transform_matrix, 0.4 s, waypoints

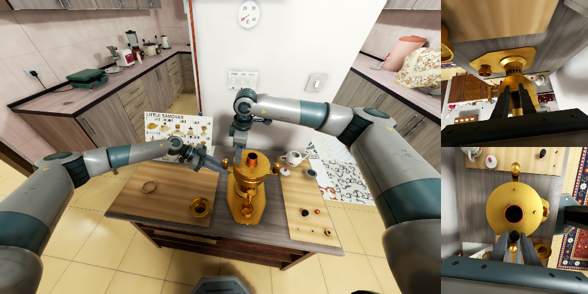R 582 -100 1043, 1 0 -100, -97 25 -1, 33. L 593 -40 952, -12 -85 -51, 99 -14 0, 24. Camera 140 -3 1521, 73 -3 -68, -4 -100 0
right matrix: -0.251 -0.968 0.009 0.582 -0.968 0.251 0.005 -0.100 -0.007 -0.008 -1.000 1.043; gripper: 0.033
left matrix: 0.067 0.991 -0.119 0.593 0.507 -0.137 -0.851 -0.040 -0.860 -0.004 -0.511 0.952; gripper: 0.024

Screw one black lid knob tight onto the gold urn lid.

right matrix: 0.710 -0.704 0.006 0.582 -0.704 -0.710 0.007 -0.100 0.000 -0.010 -1.000 1.043
left matrix: 0.067 0.990 -0.120 0.593 0.506 -0.138 -0.851 -0.040 -0.860 -0.004 -0.511 0.952; gripper: 0.001
